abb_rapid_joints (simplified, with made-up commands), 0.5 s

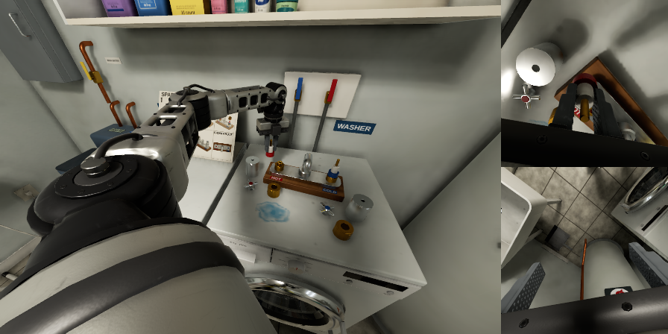R joints -12 133 38 93 -45 104 -151, 358 -310 420, 0 0 -100, 0 100 0, 110. L joints 88 62 -89 62 -91 89 69, 493 498 121, 0 0 -100, 94 -35 0, 21. Torso joints 438. Base. Head 55 38. Camera 90 70 474, 46 64 -61, 82 -58 0
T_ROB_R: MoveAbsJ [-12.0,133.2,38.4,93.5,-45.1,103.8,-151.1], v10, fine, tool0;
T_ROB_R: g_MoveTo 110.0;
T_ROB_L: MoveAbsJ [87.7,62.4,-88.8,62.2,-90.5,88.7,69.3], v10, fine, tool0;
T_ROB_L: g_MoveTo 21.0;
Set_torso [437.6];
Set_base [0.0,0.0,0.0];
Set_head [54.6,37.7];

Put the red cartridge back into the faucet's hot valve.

T_ROB_R: MoveAbsJ [-12.0,133.1,38.4,93.5,-45.2,103.8,-151.1], v10, fine, tool0;
T_ROB_L: MoveAbsJ [87.9,60.5,-88.0,70.0,-90.8,89.9,85.9], v150, fine, tool0;
T_ROB_L: g_MoveTo 0.0;
